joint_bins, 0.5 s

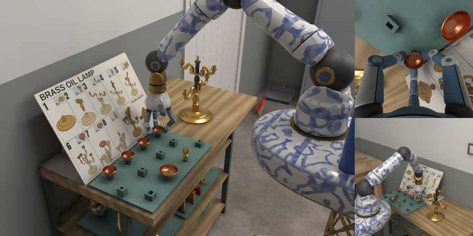R joints 3 55 21 90 -28 40 10, 565 104 46, 0 0 -100, 93 36 0, 34, tips 0 -25 146, 21 12 146, -22 13 146. Torso joints 541. Base. Camera -131 945 712, 51 -70 -49, -80 -59 1

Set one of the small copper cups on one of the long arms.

134 95 131 155 129 113 131 35 128 128 128 128 128 128 128 128 128 128 128 128 128
